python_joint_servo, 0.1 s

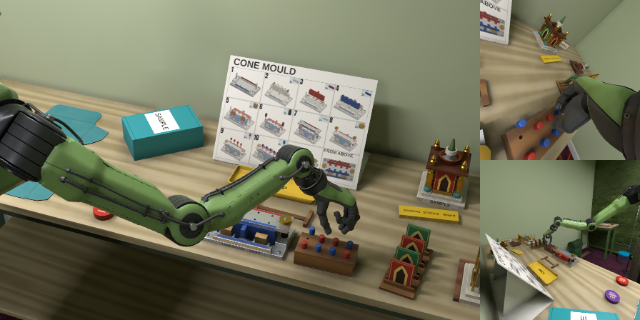R joints 39 28 62 -72 20, 626 -483 92, -10 -14 -98, 81 -59 0, 20, tips 15 29 125, 23 64 126, 6 65 125, -10 40 66. Torso joints 719. Base. Camera -489 -1147 1180, 62 54 -57, 66 -75 1
arm.servo_j([0.676, 0.494, 1.083, -1.256, 0.354])
arm.gripper.move(0.020)
arm.move_thumb(0.015, 0.029, 0.125)
arm.move_index(0.023, 0.064, 0.126)
arm.move_middle(0.006, 0.065, 0.125)
arm.move_ring(-0.010, 0.040, 0.066)
torso.move(0.719)
base.move(0.000, 0.000, 0.000)

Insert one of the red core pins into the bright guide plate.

arm.servo_j([0.665, 0.489, 1.054, -1.217, 0.360])
arm.move_index(0.023, 0.064, 0.125)
